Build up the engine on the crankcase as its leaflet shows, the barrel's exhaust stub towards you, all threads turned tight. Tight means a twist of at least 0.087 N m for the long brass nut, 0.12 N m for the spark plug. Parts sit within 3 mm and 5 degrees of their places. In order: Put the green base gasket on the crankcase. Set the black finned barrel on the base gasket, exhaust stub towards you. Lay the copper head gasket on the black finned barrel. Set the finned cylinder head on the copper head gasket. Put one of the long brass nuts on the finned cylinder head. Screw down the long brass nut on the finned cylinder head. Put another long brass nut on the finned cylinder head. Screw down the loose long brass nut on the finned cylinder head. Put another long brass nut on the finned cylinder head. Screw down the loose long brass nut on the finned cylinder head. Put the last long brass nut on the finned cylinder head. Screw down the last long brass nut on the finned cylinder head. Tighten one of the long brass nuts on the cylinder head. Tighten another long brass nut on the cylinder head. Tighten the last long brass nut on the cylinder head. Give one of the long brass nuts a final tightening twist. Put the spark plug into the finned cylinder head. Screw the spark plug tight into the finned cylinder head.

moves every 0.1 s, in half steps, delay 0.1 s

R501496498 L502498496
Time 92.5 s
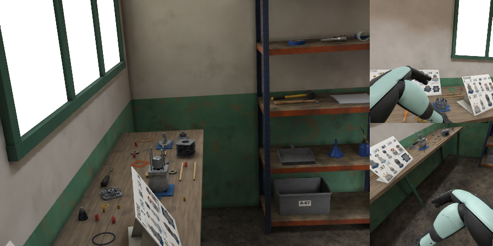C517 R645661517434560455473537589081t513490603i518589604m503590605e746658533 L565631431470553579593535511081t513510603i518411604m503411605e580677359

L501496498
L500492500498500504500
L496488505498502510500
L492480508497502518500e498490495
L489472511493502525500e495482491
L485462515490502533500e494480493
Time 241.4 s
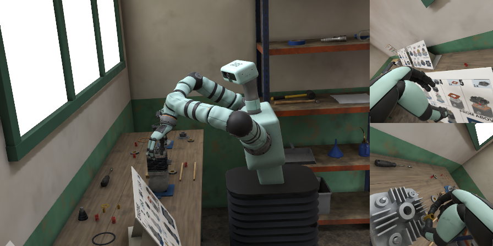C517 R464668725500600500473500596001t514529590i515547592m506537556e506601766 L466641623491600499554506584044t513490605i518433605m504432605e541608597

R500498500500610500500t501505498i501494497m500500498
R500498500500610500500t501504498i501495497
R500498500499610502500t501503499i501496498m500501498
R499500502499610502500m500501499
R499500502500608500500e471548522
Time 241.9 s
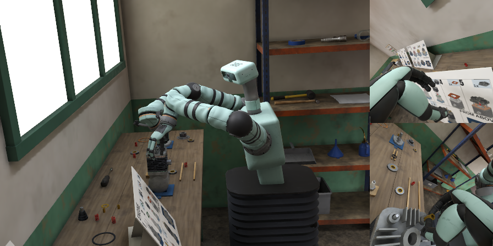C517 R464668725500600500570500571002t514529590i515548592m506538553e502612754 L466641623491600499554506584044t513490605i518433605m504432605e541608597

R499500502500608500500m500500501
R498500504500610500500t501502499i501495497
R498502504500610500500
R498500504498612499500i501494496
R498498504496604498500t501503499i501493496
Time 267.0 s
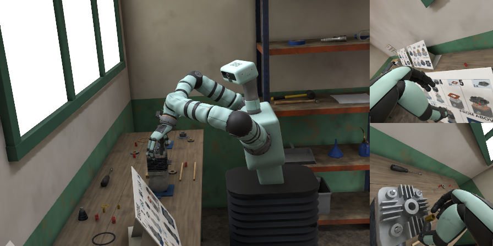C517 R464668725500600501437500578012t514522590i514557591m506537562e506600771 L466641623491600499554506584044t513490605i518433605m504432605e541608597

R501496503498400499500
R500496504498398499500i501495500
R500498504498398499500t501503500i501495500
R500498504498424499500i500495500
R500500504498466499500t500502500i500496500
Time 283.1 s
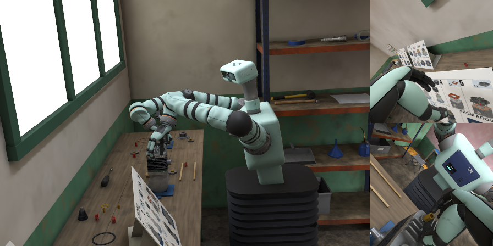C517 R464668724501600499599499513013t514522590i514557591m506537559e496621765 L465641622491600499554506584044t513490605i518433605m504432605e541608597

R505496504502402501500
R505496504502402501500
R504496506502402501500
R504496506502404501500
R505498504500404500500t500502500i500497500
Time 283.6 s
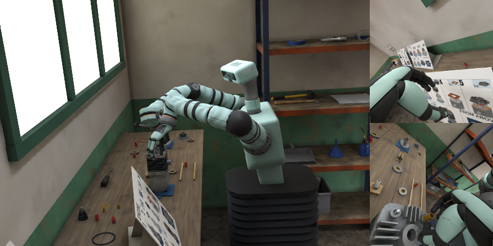C517 R464668724500600500548500588012t515522590i514557591m506536563e503610755 L466641623492600499554506584044t513490605i518433605m504432605e541608597

R503496503500404500500t500505500i501495500
R503496503500404500500e506474548
R503496503500406500500i501495500
R503498503500412500500i500495500
R501498503497446501500t500501500
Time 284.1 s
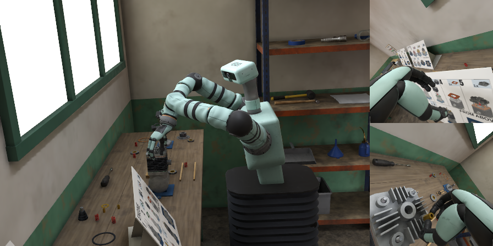C517 R464668725500600501458500591006t515526590i515552591m506536563e505601767 L466641623491600499554506584044t513490605i518433605m504432605e541608597

R501498503497484501500t500502500i499500500
Rt500502500i500501500
R503500499500508500500t500503500
R504500500500538500500t500504500
R504498502500570500500t500504500
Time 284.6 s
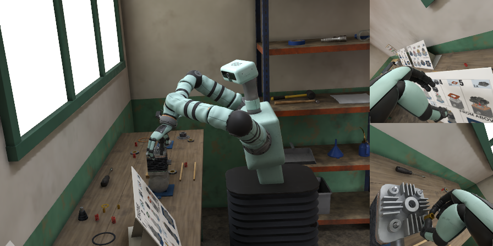C517 R464668725500600500439500579003t515529590i515551592m506536563e506600772 L465641623491600499554506584044t513490605i518433605m504432605e541608597

R504496502500586500500t500504500
R502498501500584500500t501502498i501495498m500500499
R501498503500556500500t502510493i502488493m500500498
R503498503500528500500t503517488i504482488m500500497
R503498503500518500500t503519488i504481487
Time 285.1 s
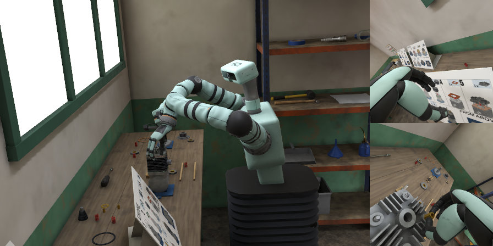C517 R464668724500600500502500600000t514531590i515550592m506536562e504605760 L466641622491600499554506584044t513490605i518433605m504432605e541608597

R503496503500516500500t503519488m500500497
R503496503500516500500m500500497
R503498503500516500500t504519487
R504498502499516502500m500500497
R504498502499516502500
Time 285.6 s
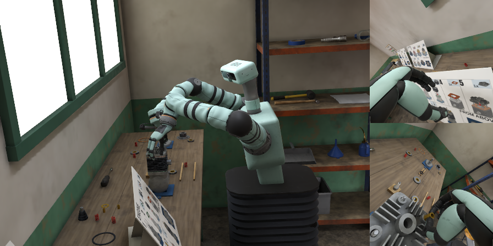C517 R464668724501600500519500598000t513531590i516549592m506536557e504606757 L466641623491600499554506584044t513490605i518433605m504432605e541608597

R503498503500516500500
R503498503500516500500t505519487m500500498
R504498502500516500500
R504498502500516500500
R503498503500516500500m500501498
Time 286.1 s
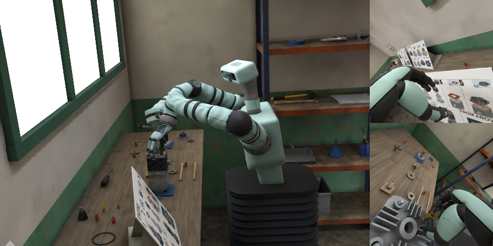C517 R464668724500600500534500594000t513531590i516549592m506537554e504608756 L466641623491600499554506584044t513490605i518433605m504432605e541608597

R503498503499516502500
R503498503499510502500
hold
hold
R503498503500534500500
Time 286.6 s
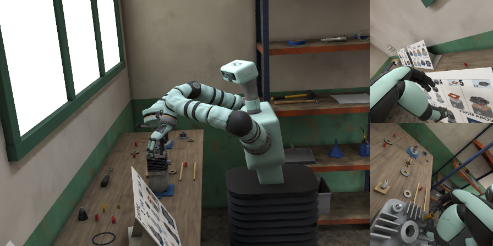C517 R464668724500600500544500590000t513531590i516549592m506538553e503609755 L466641623491600499554506584044t513490605i518433605m504432605e541608597

R503498503500570500500
R503498503500580500500
R503498503499576502500t507519486e481534520
R505498504499554502500
R504498506500530500500
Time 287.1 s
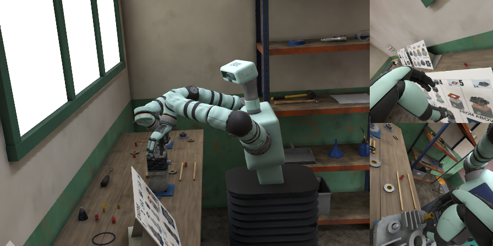C517 R464668724500600500585500553000t513531590i516549592m506538553e500616756 L465641623491600499554506584044t513490605i518433605m504432605e541608597

R504498506500520500500
R504498506498518499500
R504498506497516501500
R504498506499516502500
R504498506500518500500
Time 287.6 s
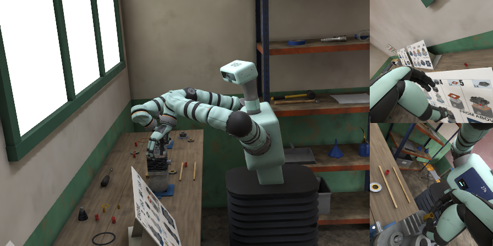C517 R464668724500600500594500533000t513531590i516549591m506538553e498618760 L465641622491600499554506584044t513490605i518433605m504432605e541608597

R504498506500518500500
R504498506499516502500
R504498506499516502500
R504498506500518500500
R504498506498518499500t507520485i503483488
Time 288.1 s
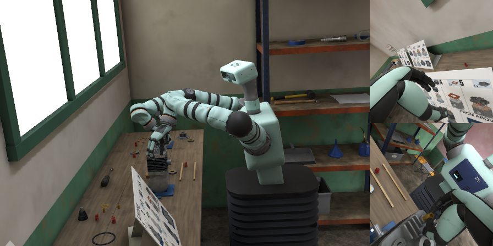C517 R464668724500600501598500518000t513531590i516549591m506538553e496620763 L465641623491600499554506584044t513490605i518433605m504432605e541608597

R504498506497516501500
R505498504499516502500
hold
hold
hold
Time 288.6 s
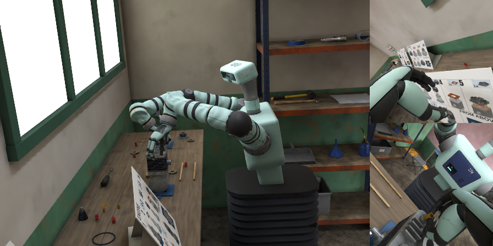C517 R464668724500600500600500504000t513531590i516549591m506538553e495621766 L465641623491600499554506584044t513490605i518433605m504432605e541608597

R506498507499504502500
R506498507499508502500
R506498507500508500500
R506498507500506500500
R506498507499508502500e494512508
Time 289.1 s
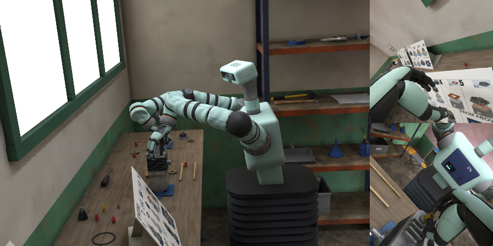C517 R464668724500600500600500500000t513531590i516549591m506538553e495621768 L465641622491600499554506584044t513490605i518433605m504432605e541608597

R506498507497508501500
R506498507498508499500
R506498507500508500500t508521485i503484489
R507498505499508502500
R507498505499506502500
